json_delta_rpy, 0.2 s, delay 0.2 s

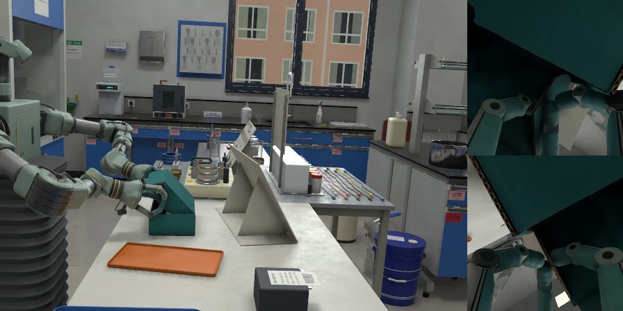R 574 -87 961, 91 29 -31, 10 56 82, 4, tips 0 -10 132, 13 7 133, -6 3 132. L 571 105 964, 92 -27 -30, -11 56 -83, 8, tips 0 21 130, 1 -8 135, -2 7 129. Base. Camera 704 -1581 1389, 6 98 -17, 100 -5 5

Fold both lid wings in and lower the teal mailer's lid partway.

{"right": {"grip": 0.00}, "left": {"grip": 0.12, "thumb": {"thumb_x": 0.0, "thumb_y": -4.0, "thumb_z": -1.3}, "index": {"index_x": -2.7, "index_y": 1.7, "index_z": -3.8}, "middle": {"middle_x": 3.3, "middle_y": 1.4, "middle_z": -3.6}}}
